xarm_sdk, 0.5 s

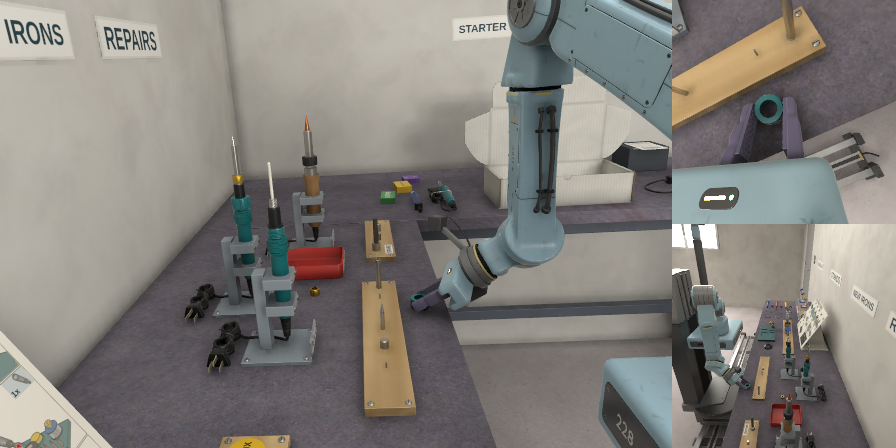R 322 -431 16, 79 -24 -57, -29 -96 1, 30. Base. Camera 411 347 404, 6 -95 -31, -100 -4 -7
arm.set_servo_cartesian([322.3, -430.8, 15.6, 179.3, -55.2, -16.1])
arm.set_gripper_position(358)
base.move(0.0, 0.0, 0.0)

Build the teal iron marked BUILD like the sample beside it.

arm.set_servo_cartesian([324.0, -429.9, 31.6, 179.3, -55.2, -15.8])
arm.set_gripper_position(16)
base.move(0.0, -0.1, 0.0)
